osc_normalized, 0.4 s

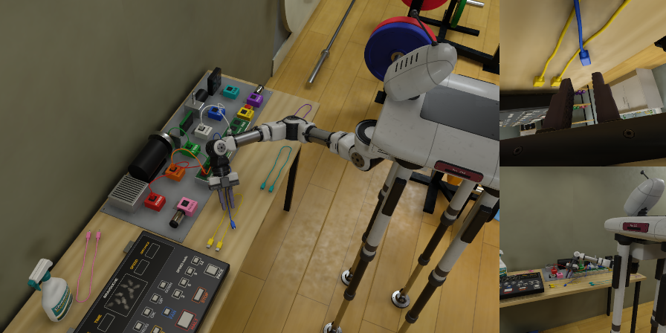R 663 284 915, -46 53 -71, -76 -65 1, 23. Base. Camera 209 1309 2415, 23 -62 -75, -92 -39 4

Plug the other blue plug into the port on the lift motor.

[-0.053, 0.053, -0.044, 0.000, 0.000, 0.000, 0.59, 0.000, 0.000, 0.000]
